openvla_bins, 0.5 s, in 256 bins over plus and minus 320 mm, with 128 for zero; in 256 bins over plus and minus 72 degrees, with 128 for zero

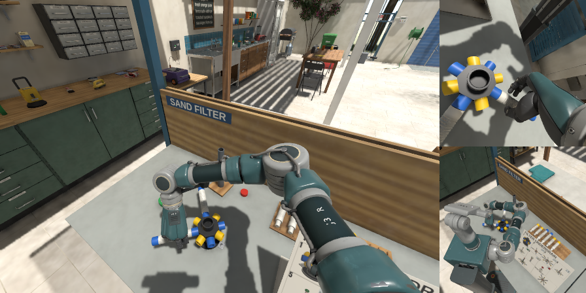R -128 294 596, -8 63 77, 20 77 -61, 30, tips 15 25 124, 24 70 126, 6 70 125, -10 41 61, -22 40 56. Base. Camera 683, 0 -79 -61

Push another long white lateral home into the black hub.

173 107 116 121 174 163 80 128 128 128 128 128 128 128 128 128 128 128 129 128 128 129 128 128 128
